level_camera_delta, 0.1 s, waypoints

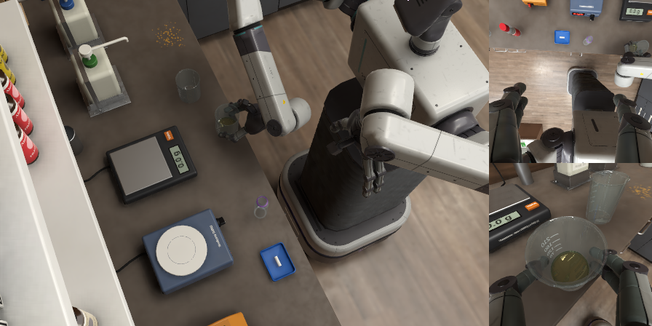R -16 1326 688, -76 62 21, 27 0 96, 61, tips 0 -41 145, 12 36 146, -12 37 146. L 242 917 400, 0 100 0, -42 0 91, 126, tips 0 75 145, 12 -74 147, -12 -74 147. Camera 1365, 2 92 39, 100 -3 0

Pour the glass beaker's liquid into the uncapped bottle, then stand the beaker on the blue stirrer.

R500500500500500500485t500524495i500482496m500481496 L500500500500500500500
